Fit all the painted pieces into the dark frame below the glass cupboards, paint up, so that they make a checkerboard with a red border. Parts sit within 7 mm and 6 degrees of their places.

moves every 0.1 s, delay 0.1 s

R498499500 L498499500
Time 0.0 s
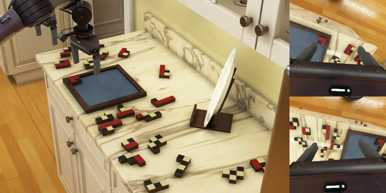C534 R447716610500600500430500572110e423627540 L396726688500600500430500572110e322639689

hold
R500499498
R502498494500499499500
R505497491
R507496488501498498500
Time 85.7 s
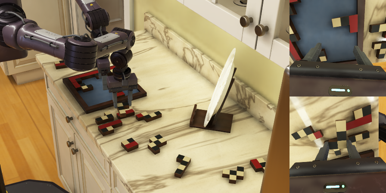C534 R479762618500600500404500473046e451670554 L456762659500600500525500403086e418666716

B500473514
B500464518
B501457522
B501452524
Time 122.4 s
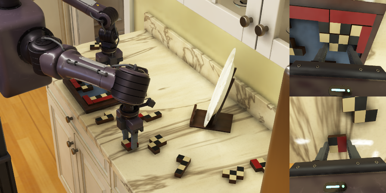C534 R487774576499600500556501417046e489670510 L461772687499600500588500548052e398671709

R497469522500490500500 L479478474500517500504
R496480540499483500500 L473487464500524500500
R497494554499477500500 L468496458500528501507
R497500561500475500500 L467500456500530501500e503496499
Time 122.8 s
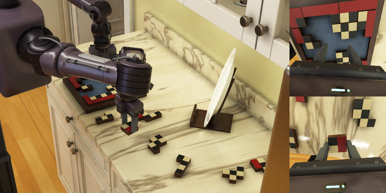C534 R486762589500600500571500430046e496665526 L452762674500600501598500520052e394666710

R496500562501474500500 L467500455499530500509e507496496
R495499560501474500500 L468499457499527500500e510499494
R494498560501474500500 L471499462500524500500e513498493
R495499559501474499500 L478500472500518500500e511500494
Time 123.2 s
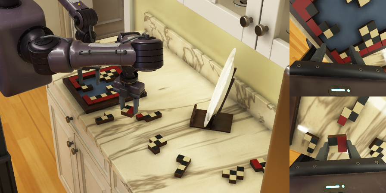C534 R484763616499600500593501463046e501664554 L438762655500600500597500477061e398664708

R496499560501474499500 L486500482500512500500
R497499560500475500500 L493500491500506501500
R497499561500475500500
R496499560501474500500
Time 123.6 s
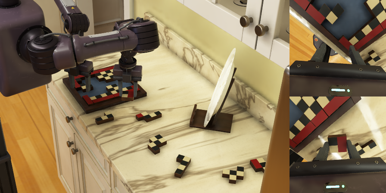C534 R483762643499600499600501502046e494663580 L433763648500600501592501461061e401664706

R496499558501474499500
R496500554501476499500
R497503547501480500500
R499508530501486500500
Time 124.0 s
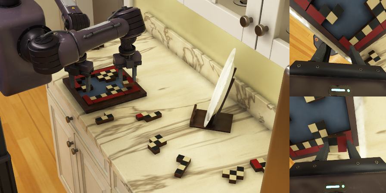C534 R481763669499600499592501539046e480665603 L433763649500600501592501462061e401664706

R500512514501493499500
R501509504
hold
R500499497500500500500
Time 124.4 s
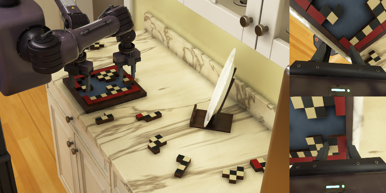C534 R481767676500600500588500548046e476668607 L433763649500600500592501462061e401664706

hold
hold
hold
R500499497 L500499498
